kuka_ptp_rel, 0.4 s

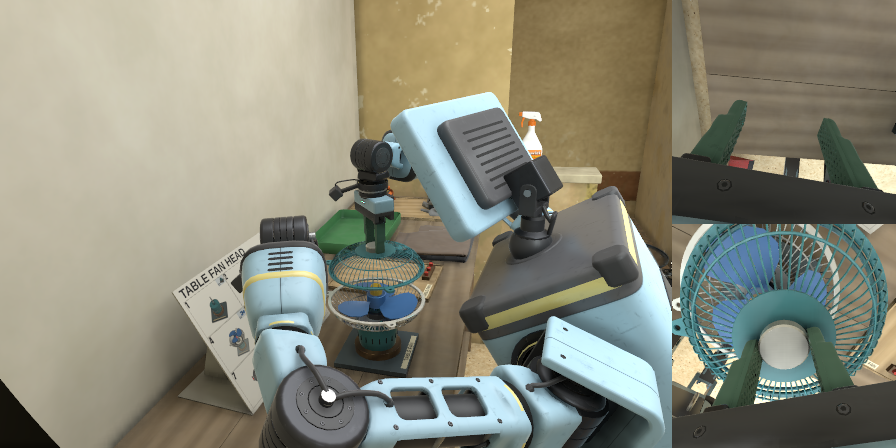R joints 156 30 -96 94 120 -100 17, 481 -135 270, 0 -1 -100, 74 -68 1, 43. L joints 143 50 -85 107 -70 107 -120, 465 252 222, -1 0 -100, 0 -100 0, 66. Torso joints 335. Base. Camera 80 821 692, 44 -84 -33, -89 -44 -6

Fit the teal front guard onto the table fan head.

R: PTP_REL {A1 0.01, A2 0.06, A3 0.01, A4 0.06, A5 0.01, A6 0.00, A7 0.01}
R: GRIP(32.7)
L: PTP_REL {A1 0.02, A2 -0.03, A3 0.01, A4 0.03, A5 0.02, A6 0.01, A7 0.06}
SET_base({forward -0.9, left 23.4, turn_left -0.34})
